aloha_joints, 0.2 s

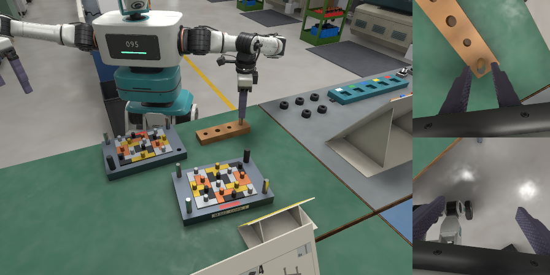R joints 126 73 -95 109 -69 114 -125, 360 -370 219, 0 0 -100, -26 -97 1, 128. L joints 116 109 -96 135 98 -109 -59, 235 426 89, 0 0 -100, -100 -6 0, 36. Torso joints 312. Base. Camera 1080 416 638, -77 -12 -63, -14 99 -2
[2.023, 1.904, -1.675, 2.363, 1.702, -1.905, -1.027, 0.28, 2.198, 1.266, -1.661, 1.901, -1.211, 1.990, -2.180, 1.00, 0.312, 0.000, 0.000, 0.000]

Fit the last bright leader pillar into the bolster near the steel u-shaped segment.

[1.929, 1.924, -1.658, 2.376, 1.665, -1.832, -1.045, 0.28, 2.197, 1.267, -1.661, 1.902, -1.211, 1.989, -2.180, 1.00, 0.312, 0.000, 0.000, 0.000]
